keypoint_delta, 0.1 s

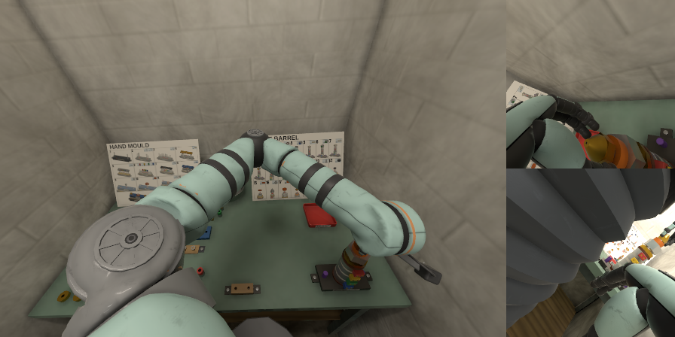R 213 626 -121, -2 93 36, -19 -36 91, 81, tips 13 -10 103, 18 89 104, 3 90 105. L 250 417 215, 0 100 -1, -60 -1 -80, 40, tips 13 -13 104, 20 -65 105, 5 -65 105. Base. Head 45 36. Camera 638, -3 63 78, 100 5 0

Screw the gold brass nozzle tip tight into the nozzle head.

R500500500t500500500 L500500499503501505497501497t500498500i500501500m500501500 B500500500 E500500
